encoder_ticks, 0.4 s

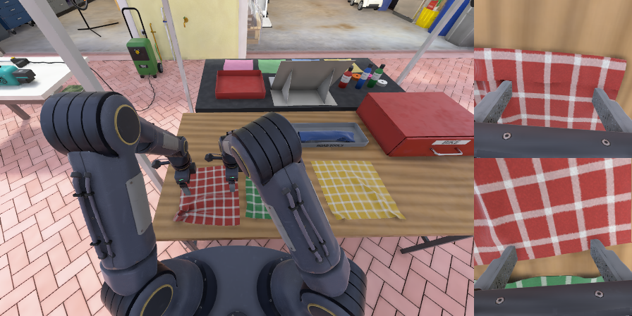R joints -53 59 -35 93 17 45 -73, 449 19 36, 0 0 -100, 100 1 0, 90. L joints -26 38 -32 110 -2 37 96, 434 205 44, 0 0 -100, 100 8 0, 98. Torso joints 465. Base. Head 0 52. Camera 49 1 693, 62 0 -78, 0 -100 0
1449,2717,1652,3109,2240,2565,1213,90,1749,2479,1679,3300,2028,2464,3137,98,465,0,0,2048,2047,2635

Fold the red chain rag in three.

1465,2747,1664,3101,2250,2541,1207,90,1774,2520,1696,3298,2041,2420,3129,98,465,0,0,2048,2047,2634
